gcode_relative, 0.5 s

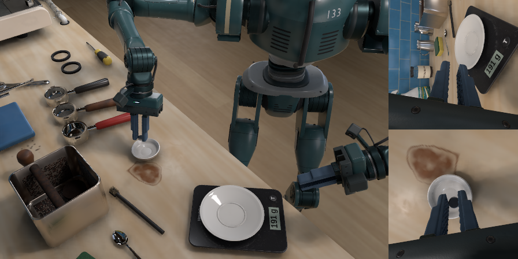R 395 -420 70, 31 -3 -95, -8 -100 1, 15. L 550 -11 137, 18 -91 -37, -7 36 -93, 12. Camera 1045 -171 750, -71 -11 -70, -14 99 -1

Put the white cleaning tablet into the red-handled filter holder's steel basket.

T1 G91 G1 X-19.7 Y-88.1 Z23.2 A-0.1 B-1.3 C-16.7 S11.8
